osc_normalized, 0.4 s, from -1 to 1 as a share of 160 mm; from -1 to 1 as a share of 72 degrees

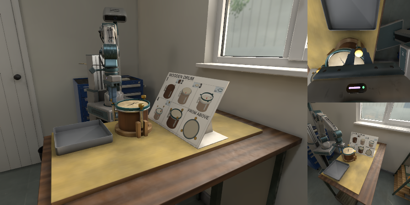R 453 -292 1034, 0 -1 -100, -97 23 0, 24. Base. Camera 1157 -790 1252, -64 72 -27, 75 66 0

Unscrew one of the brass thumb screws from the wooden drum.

[0.000, -0.006, 0.001, -0.004, -0.001, 0.456, 0.76, 0.000, 0.000, 0.000]
